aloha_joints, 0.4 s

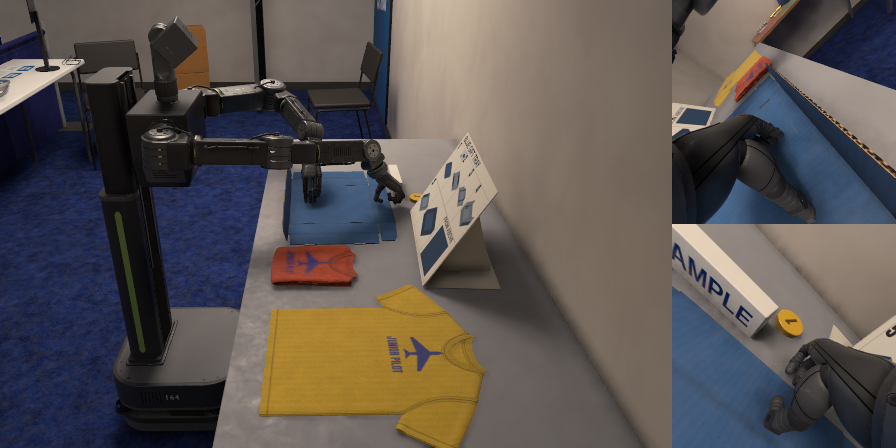R joints 87 -4 -104 27 -97 55 -143, 712 -18 5, -12 -1 -99, 99 2 -12, 20, tips 14 17 90, 14 62 91, 5 37 62, -8 34 56, -18 33 50. L joints 89 41 -101 106 104 -46 -31, 456 42 17, 0 0 -100, -2 100 0, 81, tips 12 10 103, 18 -89 104, 3 -89 105, -11 -90 102, -24 -88 86. Torso joints 603. Base. Camera 496 -1691 808, 3 89 -46, 100 -3 1
[1.551, 0.707, -1.759, 1.858, 1.815, -0.802, -0.545, 1.00, 0.012, 0.010, 0.103, 0.018, -0.089, 0.104, 0.003, -0.089, 0.105, -0.011, -0.090, 0.102, -0.024, -0.088, 0.086, 1.510, -0.077, -1.820, 0.480, -1.696, 0.960, -2.496, 0.25, 0.014, 0.017, 0.090, 0.014, 0.062, 0.091, 0.005, 0.037, 0.062, -0.008, 0.034, 0.056, -0.018, 0.033, 0.050, 0.603, 0.000, 0.000, 0.000]

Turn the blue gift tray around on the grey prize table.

[1.525, 0.700, -1.766, 1.844, 1.799, -0.786, -0.556, 1.00, 0.012, 0.010, 0.104, 0.018, -0.089, 0.104, 0.003, -0.089, 0.105, -0.011, -0.090, 0.102, -0.024, -0.088, 0.086, 1.506, -0.084, -1.818, 0.461, -1.691, 0.959, -2.509, 0.24, 0.014, 0.017, 0.090, 0.014, 0.062, 0.091, 0.005, 0.037, 0.063, -0.008, 0.034, 0.056, -0.018, 0.032, 0.050, 0.603, 0.000, 0.000, 0.000]
